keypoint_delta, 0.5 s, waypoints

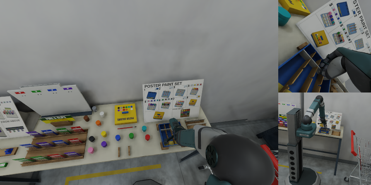R 237 782 310, 23 97 10, -10 -8 99, 6, tips 16 37 124, 22 57 125, 5 59 125. Base. Head 83 52. Camera 825, 0 78 62, 100 0 0

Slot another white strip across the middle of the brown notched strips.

R491468519496500476494504486t500497500i499503500m500501500
